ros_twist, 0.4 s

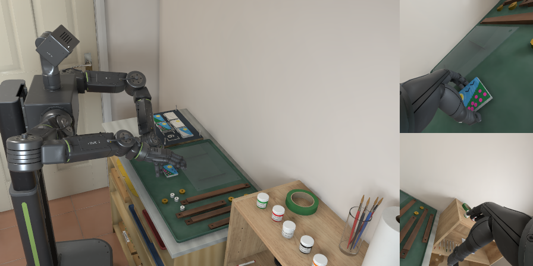R 462 -391 1157, 42 -4 -91, 90 -8 42, 81, tips 13 -10 103, 18 89 104, 3 90 105, -11 90 102, -24 88 86. L 513 6 857, 0 0 -100, -96 -26 0, 60, tips 12 -3 104, 20 -76 106, 5 -76 105, -9 -34 55, -18 -33 50. Base. Camera 296 -1507 2000, 19 83 -52, 98 -19 6

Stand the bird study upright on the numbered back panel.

right_twist: {linear: {x: 0.000, y: 0.000, z: 0.000}, angular: {x: 0.00, y: 0.00, z: 0.00}}
right_gripper: {position: 0.081}
right_thumb: {thumb_x: 0.000, thumb_y: 0.000, thumb_z: 0.000}
right_index: {index_x: 0.000, index_y: 0.000, index_z: 0.000}
right_middle: {middle_x: 0.000, middle_y: 0.000, middle_z: 0.000}
right_ring: {ring_x: 0.000, ring_y: 0.000, ring_z: 0.000}
right_little: {little_x: 0.000, little_y: 0.000, little_z: 0.000}
left_twist: {linear: {x: 0.000, y: 0.000, z: 0.000}, angular: {x: 0.00, y: 0.00, z: 0.00}}
left_gripper: {position: 0.048}
left_thumb: {thumb_x: 0.000, thumb_y: -0.013, thumb_z: 0.001}
left_index: {index_x: -0.001, index_y: 0.018, index_z: -0.001}
left_middle: {middle_x: 0.000, middle_y: 0.013, middle_z: 0.001}
left_ring: {ring_x: 0.000, ring_y: 0.000, ring_z: 0.000}
left_little: {little_x: 0.000, little_y: 0.000, little_z: 0.000}
cmd_vel: {linear: {x: 0.000, y: 0.000}, angular: {z: 0.000}}
